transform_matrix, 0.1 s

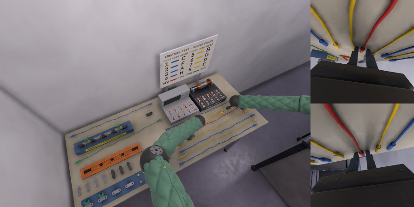R 804 -599 816, 7 -70 -71, 100 9 0, 21. L 740 20 816, -7 70 -71, -99 -11 0, 22. Base. Camera 412 286 1867, 54 -19 -82, -38 -92 -4
right matrix: -0.063 0.996 0.068 0.804 0.704 0.092 -0.704 -0.599 -0.707 0.003 -0.707 0.816; gripper: 0.021
left matrix: 0.077 -0.994 -0.075 0.740 -0.703 -0.107 0.703 0.020 -0.707 -0.001 -0.707 0.816; gripper: 0.022
base: 0.000 0.000 0.000

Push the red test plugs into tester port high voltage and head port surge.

right matrix: -0.063 0.996 0.067 0.803 0.704 0.092 -0.704 -0.601 -0.707 0.003 -0.707 0.815; gripper: 0.000
left matrix: 0.077 -0.994 -0.075 0.740 -0.703 -0.107 0.703 0.021 -0.707 -0.001 -0.707 0.815; gripper: 0.000
